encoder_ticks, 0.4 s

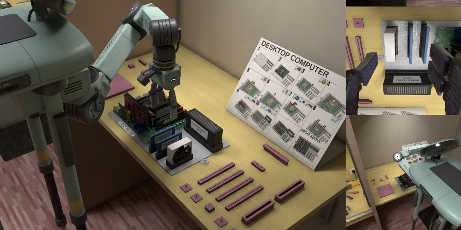R joints -27 114 50 127 46 103 65, 404 -204 1064, 1 -1 -100, 1 100 -1, 71. Torso joints 619. Base. Camera -156 -1000 1761, 48 65 -60, 80 -59 0
1746,3339,2612,3496,2575,3223,2793,71,619,0,0,2048

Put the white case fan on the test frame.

1743,3336,2611,3505,2568,3221,2788,120,619,0,0,2048
